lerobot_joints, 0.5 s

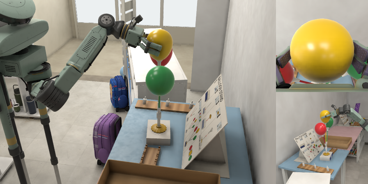R joints 50 106 -49 107 -121 81 52, 818 54 460, 94 9 -32, 10 -100 1, 120. Torso joints 618. Base. Camera 1059 -1065 877, -26 84 -48, 96 29 -2
{"j1.pos": 49.8, "j2.pos": 105.8, "j3.pos": -49.4, "j4.pos": 107.2, "j5.pos": -120.7, "j6.pos": 81.1, "j7.pos": 52.4, "grip.pos": 100, "t1.pos": 617.9, "forward.pos": 0.0, "left.pos": 0.0, "turn_left.pos": 0.0}

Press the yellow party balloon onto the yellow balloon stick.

{"j1.pos": 53.3, "j2.pos": 107.3, "j3.pos": -43.6, "j4.pos": 112.4, "j5.pos": -116.0, "j6.pos": 85.9, "j7.pos": 54.2, "grip.pos": 100, "t1.pos": 618.0, "forward.pos": 0.0, "left.pos": 0.0, "turn_left.pos": 0.0}
